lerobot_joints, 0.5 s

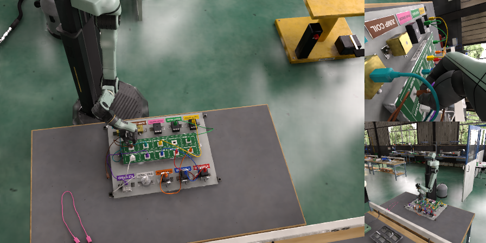R joints 68 19 111 48 -96 -93, 434 -456 869, 39 -49 -77, 83 55 7, 0, tips 16 43 149, 23 69 152, 8 54 75, -14 52 67. Torso joints 513. Base. Camera 901 -1220 2754, -13 47 -87, 92 39 8
{"j1.pos": 68.2, "j2.pos": 19.5, "j3.pos": 111.0, "j4.pos": 47.5, "j5.pos": -95.6, "j6.pos": -93.3, "grip.pos": 0, "thumb_x.pos": 15.5, "thumb_y.pos": 43.1, "thumb_z.pos": 148.9, "index_x.pos": 22.8, "index_y.pos": 69.0, "index_z.pos": 151.8, "middle_x.pos": 8.3, "middle_y.pos": 54.0, "middle_z.pos": 75.3, "ring_x.pos": -13.6, "ring_y.pos": 51.6, "ring_z.pos": 66.9, "t1.pos": 513.4, "forward.pos": 0.0, "left.pos": 0.0, "turn_left.pos": 0.0}

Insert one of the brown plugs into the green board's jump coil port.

{"j1.pos": 68.6, "j2.pos": 19.7, "j3.pos": 110.2, "j4.pos": 47.5, "j5.pos": -95.6, "j6.pos": -93.8, "grip.pos": 0, "thumb_x.pos": 21.3, "thumb_y.pos": 62.3, "thumb_z.pos": 143.1, "index_x.pos": 25.7, "index_y.pos": 47.0, "index_z.pos": 143.4, "middle_x.pos": 8.2, "middle_y.pos": 54.1, "middle_z.pos": 75.2, "ring_x.pos": -13.6, "ring_y.pos": 50.9, "ring_z.pos": 67.6, "t1.pos": 513.2, "forward.pos": 0.0, "left.pos": 0.0, "turn_left.pos": 0.0}
